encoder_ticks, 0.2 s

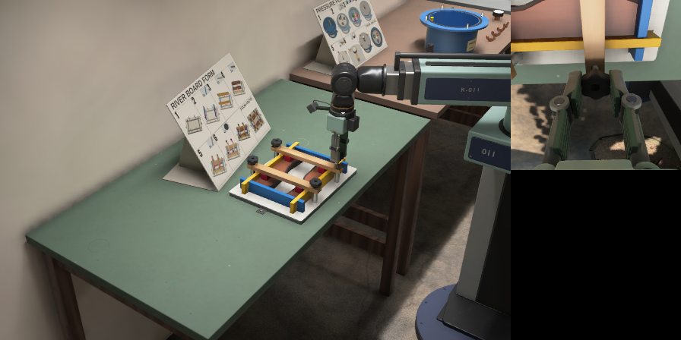R joints 61 89 15 15 0 -88 -152, 285 -432 105, 0 -1 -100, -100 -2 0, 28. Torso joints 655. Base. Camera 1603 273 994, -67 -51 -54, -60 80 -1
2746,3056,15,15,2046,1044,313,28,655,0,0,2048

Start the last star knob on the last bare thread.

2746,3045,16,16,2046,1055,314,0,655,0,0,2048
